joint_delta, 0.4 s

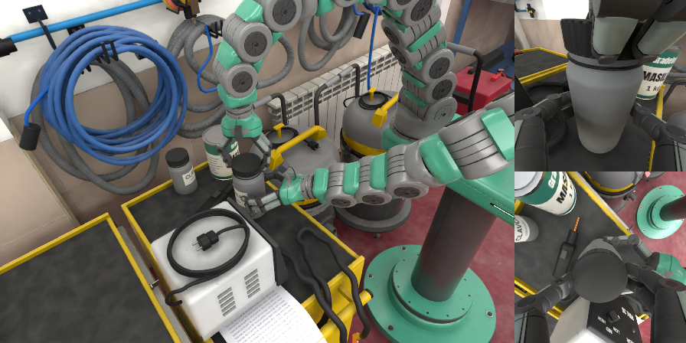R joints 17 11 -7 16 13 26 -150, 657 -287 990, 1 0 -100, -76 65 -1, 67, tips 0 -43 145, 12 41 146, -12 40 146. L joints -46 14 29 28 136 11 -112, 651 -276 899, 55 -77 -33, -81 -58 0, 71, tips 0 46 145, 12 -42 146, -12 -42 146. Camera 959 299 1546, -37 -65 -67, -83 55 -9

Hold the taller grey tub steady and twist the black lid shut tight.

R518500484500524500727485t500536491i500471494m500472494 L500500500500501501499485t500464492i500529494m500529494
